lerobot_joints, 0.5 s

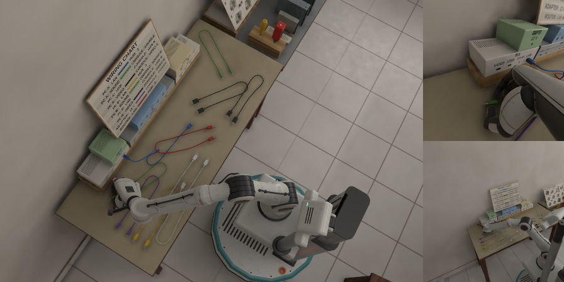R joints -40 33 86 -65 55 115, 706 386 -1, 32 32 -89, 66 -75 -3, 12, tips 24 43 155, 25 90 156, 9 61 105, -14 57 94, -30 56 85. Torso joints 375. Base. Camera 208 563 1973, 13 -31 -94, -85 -52 6
{"j1.pos": -40.2, "j2.pos": 33.0, "j3.pos": 85.7, "j4.pos": -65.3, "j5.pos": 55.1, "j6.pos": 114.7, "grip.pos": 8, "thumb_x.pos": 24.1, "thumb_y.pos": 42.8, "thumb_z.pos": 154.9, "index_x.pos": 24.7, "index_y.pos": 90.2, "index_z.pos": 156.2, "middle_x.pos": 9.0, "middle_y.pos": 61.2, "middle_z.pos": 105.2, "ring_x.pos": -14.3, "ring_y.pos": 57.3, "ring_z.pos": 93.8, "little_x.pos": -30.1, "little_y.pos": 55.6, "little_z.pos": 84.6, "t1.pos": 374.7, "forward.pos": 0.0, "left.pos": 0.0, "turn_left.pos": 0.0}

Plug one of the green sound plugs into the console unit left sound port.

{"j1.pos": -40.2, "j2.pos": 33.2, "j3.pos": 85.7, "j4.pos": -65.3, "j5.pos": 55.0, "j6.pos": 115.0, "grip.pos": 1, "thumb_x.pos": 24.3, "thumb_y.pos": 49.2, "thumb_z.pos": 154.9, "index_x.pos": 26.1, "index_y.pos": 81.3, "index_z.pos": 156.5, "middle_x.pos": 9.0, "middle_y.pos": 61.3, "middle_z.pos": 104.9, "ring_x.pos": -14.4, "ring_y.pos": 57.3, "ring_z.pos": 93.5, "little_x.pos": -30.4, "little_y.pos": 55.6, "little_z.pos": 84.6, "t1.pos": 374.5, "forward.pos": 0.0, "left.pos": 0.0, "turn_left.pos": 0.0}
